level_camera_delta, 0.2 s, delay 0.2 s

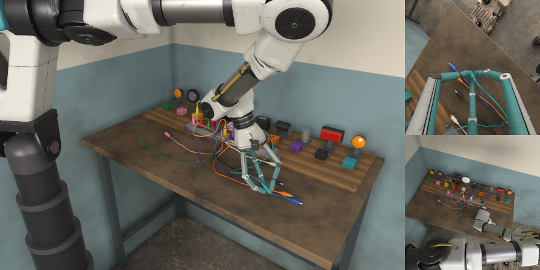R 179 554 739, 33 93 -15, -85 36 39, 9, tips 0 -12 198, 9 5 198, -9 5 199. Base. Camera 608, -1 46 89, 100 1 0

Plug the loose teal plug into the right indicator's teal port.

R507480502500500500491t500515495i483490492m519488491 B500500500
